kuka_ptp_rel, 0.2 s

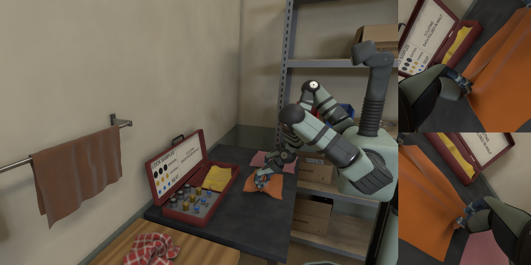R joints 141 19 34 140 42 26 11, 421 -151 36, 1 1 -100, 100 1 1, 0, tips 17 38 101, 16 51 104, 4 37 105, -11 38 102. L joints 128 5 58 128 64 19 29, 425 42 35, 1 1 -100, -100 -1 -1, 0, tips 11 -37 102, 19 -44 106, 3 -46 102, -10 -38 100. Torso joints 598. Base. Camera 268 1049 616, 41 -86 -30, -90 -43 -2

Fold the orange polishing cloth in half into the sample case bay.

R: PTP_REL {A1 2.42, A2 0.82, A3 0.49, A4 0.17, A5 0.19, A6 -2.56, A7 -0.47}
L: PTP_REL {A1 1.04, A2 1.37, A3 1.66, A4 -0.18, A5 0.91, A6 -1.93, A7 -1.23}
